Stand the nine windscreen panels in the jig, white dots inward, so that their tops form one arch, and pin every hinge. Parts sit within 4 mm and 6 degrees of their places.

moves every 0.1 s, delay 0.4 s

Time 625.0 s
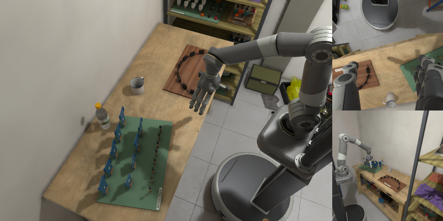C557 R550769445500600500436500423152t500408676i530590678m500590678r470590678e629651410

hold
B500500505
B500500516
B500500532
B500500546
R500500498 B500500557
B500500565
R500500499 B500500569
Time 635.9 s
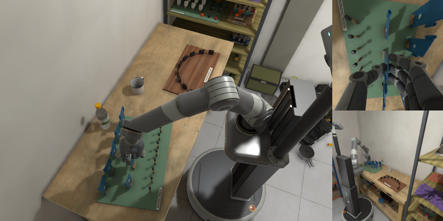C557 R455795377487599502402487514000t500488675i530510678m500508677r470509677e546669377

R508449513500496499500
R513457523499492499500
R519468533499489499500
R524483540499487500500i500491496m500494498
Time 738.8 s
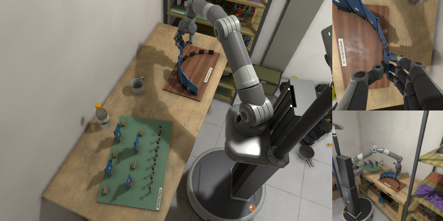C557 R525790565481598491412487545000t500490675i530509677m500509679r470508678e566692482

R495502490508500497500
R493506484511500495500
R495504488508500496500
hold
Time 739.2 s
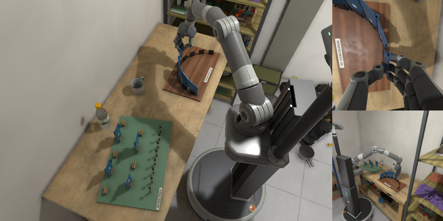C557 R525793565482598493411487544000t500490675i530509677m500509679r470508678e565691481

hold
hold
R500502499t500511495i500497499m500487494r500496498
R500500500t500504498i500499499m500495498r500498499
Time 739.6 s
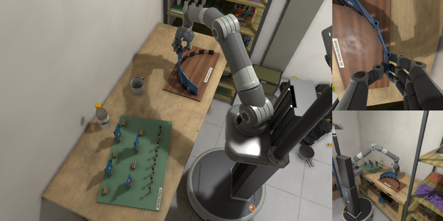C557 R523795560487599504411486543000t500490675i530509677m500509679r470508678e562684474

R501499501t500499500i500501500m500501500r500501500
R501497501t500498500i500502500m500502500r500502500
R500492500t500497500i500503500m500503500r500503500
R500484499t500496500i500504500m500504500r500504500
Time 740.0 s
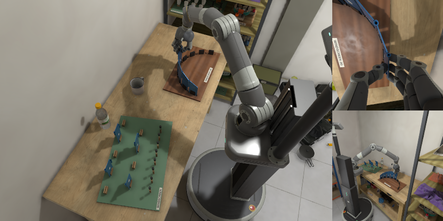C557 R523795560487599504411486543000t500490675i530509677m500509679r470508678e562684473

R499469497t500488500i500511501m500511499r500511500e500488489
R498455494t500490500i500508501m500509499e502483484
R494451485500499500500t500492500i500506501e504479479
R490456475i500503500
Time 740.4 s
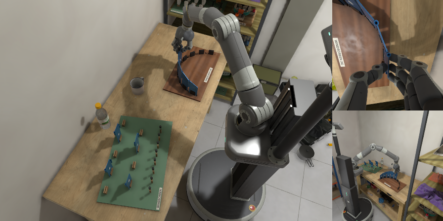C557 R523792560487599504411486543002t500487676i530512677m500512679r470511678e563682472

R485467464500498500500
R481478456500497500500i500501500
R480490451499497499500
R480498450499497499500
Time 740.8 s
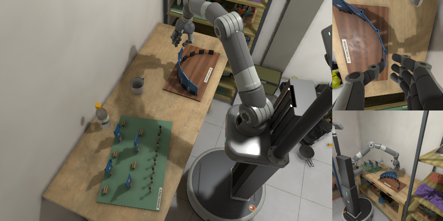C557 R521773556486599504410486542020t500478676i530520678m500521678r470521678e564673463

R479503450499497499500
R480505450499497500500
R480506449500497500500
R480506449
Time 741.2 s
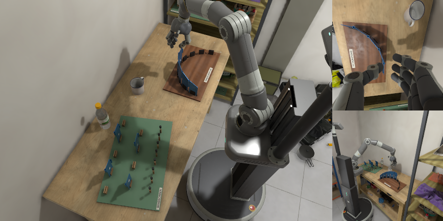C557 R513765536486599504409486539022t500477676i530521678m500522678r470521678e565663448

R479506450500498499500
R480506451499497499500
R480506450499497500500
R480506450500497500500
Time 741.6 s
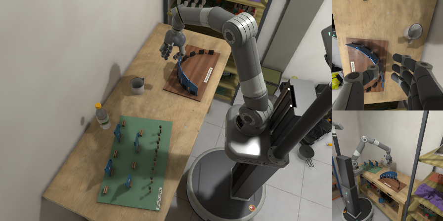C557 R504767513486599504407486535022t500477676i530521678m500522678r470521678e567658437

R480506449500497500500
R480507450500497500500
R480507451500497500500
R480506450499497500500
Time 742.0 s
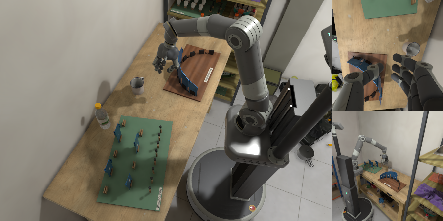C557 R495770491487599503406486531022t500477676i530521678m500522678r470521678e568655428

R480506450499497500500
R480506450500497500500
R480506450500497499500
R480506450500497499500
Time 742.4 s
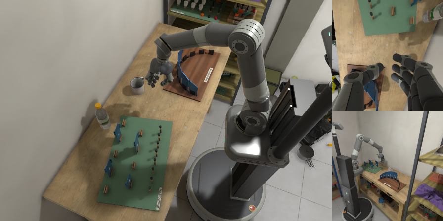C557 R486773468487599503405486527022t500477676i530521678m500522678r470521678e567654422

R479507450500497500500
R480507450500497501500
R480507450499497500500
R480507451500497500500
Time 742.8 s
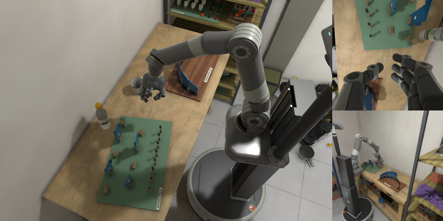C557 R477776446488599503403488522022t500477676i530521678m500522678r470521678e564655417

R480509452500497500500
R481510453
R485512461500498501500
R489513471500498501500
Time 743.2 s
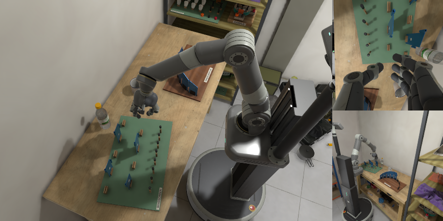C557 R468779424488599502402488518022t500477676i530521678m500522678r470521678e557657411

R493512483
R497510493
R499506498
hold
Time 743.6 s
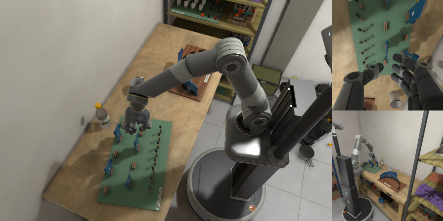C557 R460784404488599502402488515022t500477676i530521678m500522678r470521678e550661405

hold
hold
R502510501t500505500i500496500m500495500r500495500
R503520501500499500500
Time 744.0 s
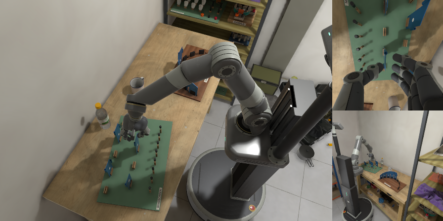C557 R458788401488599502402487514022t500477676i530521678m500522678r470521678e548662405

R501521501i500495500m500495500
R499516501t500505500i500495500m500495500r500495500
R500511501t500504500i500495500m500495500r500495500
R499505500t500504500i500495500m500495500r500495500
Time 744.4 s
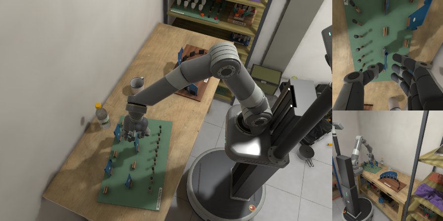C557 R459792401488599502402487514016t500479676i530519678m500519678r470519678e546663405

R499502500t500505500i500495500m500495500r500495500
Ri500495500m500495500r500495500
Rt500504500i500495500m500495500r500495500
Rt500502499i500499499m500499499r500499499
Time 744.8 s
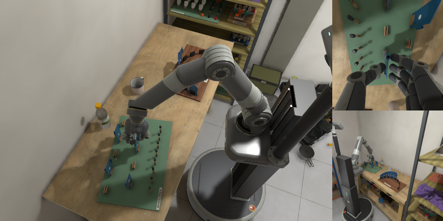C557 R459797402487599502402487513006t500484676i530514678m500513678r470513678e543665405

Rt500508496i500496498m500497498r500497498
Rt500514493i500493497m500494497r500494497
R500498500t500516492i500491496m500492496r500493496
R500496500m500492497r500492497
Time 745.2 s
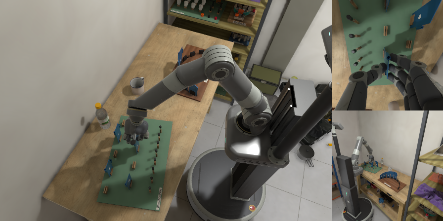C557 R459798402487599502402487514000t500487676i530511678m500509678r470509678e543665405

R500491500
R500486500
R500479500
R501476500
R500484500
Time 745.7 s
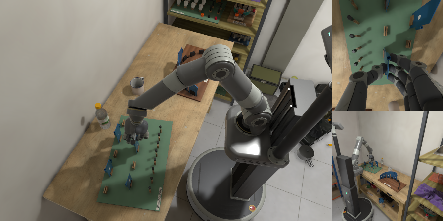C557 R459796401487599502402487514000t500488675i530510678m500508677r470509677e544665405

hold
hold
hold
R496497506
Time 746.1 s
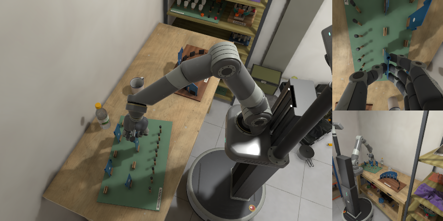C557 R459787401487599502402487513000t500488675i530510677m500508677r470509678e548662405

R490493514
R486490527499501500500
R488488538499502500500
R496489547499503500500
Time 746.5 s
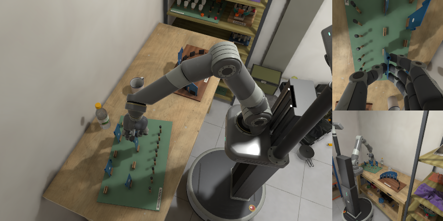C557 R458787402487599502402487513000t500488675i530510677m500508677r470509678e548662405

R506492551499504500500
R513494552499505500500
R517496551499505500500
R519497550499505500500
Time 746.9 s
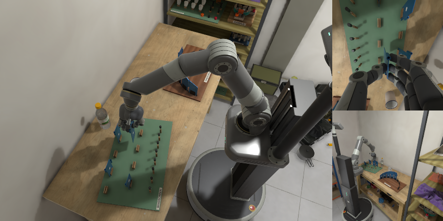C557 R454783418488599501402488516000t500488675i530510677m500508677r470509678e547663411

R521498549499505500500
R521498549499505501500
R521499548499506500500
R522499549500506500500
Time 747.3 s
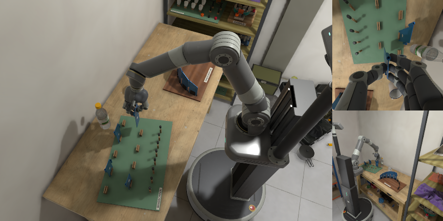C557 R461781441488599500404488524000t500488675i530510677m500508677r470509678e551661419

R522499549500505500500
R522498548499505500500
R521498549499505500500
R521499549499505500500
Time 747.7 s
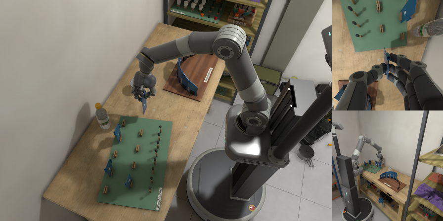C557 R470780463487599500406487532000t500488675i530510677m500508677r470509678e555660426

R522499549499505500500
R522498549499505501500
R522498548499505501500
R522499549500505500500
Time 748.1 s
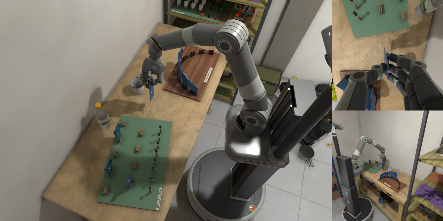C557 R480779485487599499409488539000t500488675i530510677m500508677r470509678e557661434

R521498549500506500500
R521498548499505501500
R522498549499505501500
R522499549500505501500
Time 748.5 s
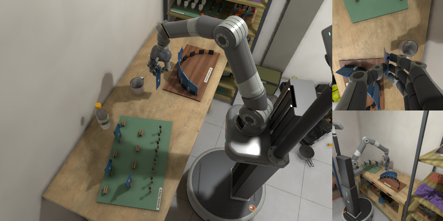C557 R490779507486599499412488547000t500488675i530510677m500508677r470509678e559664443

R521499548500505501500
R521499548499505501500
R522499549499505501500
R522499549500506500500
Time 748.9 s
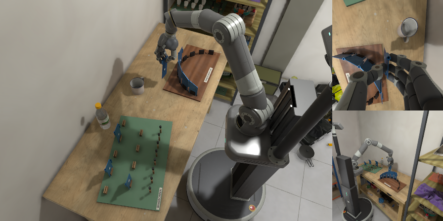C557 R499778529484599498416488554000t500488675i530510677m500508677r470509678e559669454

R522498548500506500500
R522498548500505501500
R522499549500505501500
R523500548499505501500
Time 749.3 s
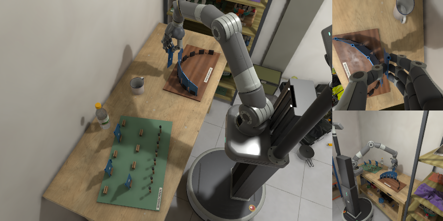C557 R509777551484599498421488561000t500488675i530510677m500508677r470509678e560678467

R523500545499505501500
R524500538500505501500
R523501529501504501500
R520503515501503501500
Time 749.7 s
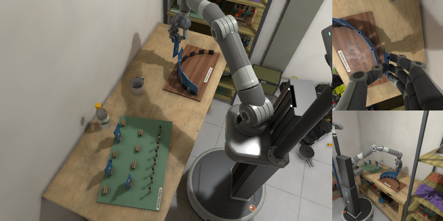C557 R519777572483598498426489567000t500488675i530510677m500508677r470509678e563693482

R518505501
R517508488
R515510481
R510510485
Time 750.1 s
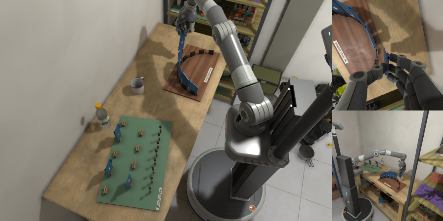C557 R529778585481598498431488571000t500488675i530510677m500508677r470509678e568705491

R505509492
R502508498
R500506499
R500503499
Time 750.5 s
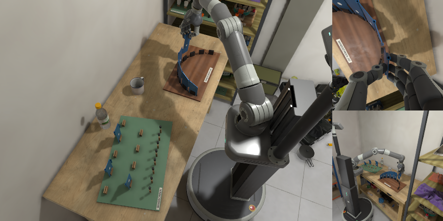C557 R536782579481598499431487571000t500488675i530510677m500508677r470509678e571694486

R500502500
hold
R500500500499500500500
hold
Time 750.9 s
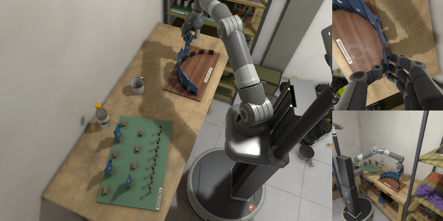C557 R536785578481598499431488571000t500488675i530510677m500508677r470509678e571694485

hold
R499503499
R499506499
R498509498
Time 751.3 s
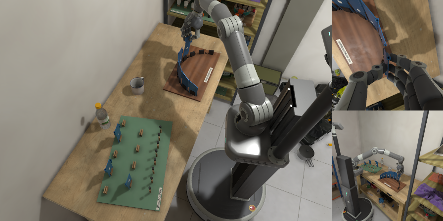C557 R536785578481598498431488571000t500488675i530510677m500508677r470509678e571695486

R498511498
R498512498
R498513498
R499512498
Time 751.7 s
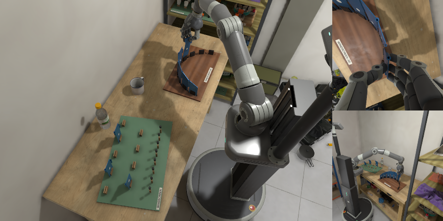C557 R536788578481598498431488571000t500488675i530510677m500508677r470509678e571695486

R500509499501500500500
R499504499502500499500
R498502498504500497500
R493504492507500494500
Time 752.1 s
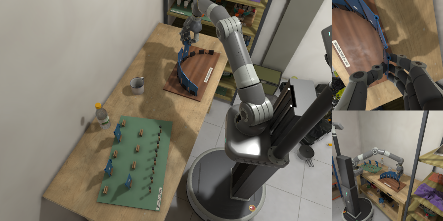C557 R535794577481598498431488571000t500488675i530510677m500508677r470509678e570697487

R489506488508500492500
R492504491506500494500t500514494m500493498r500491496
R497502497
hold
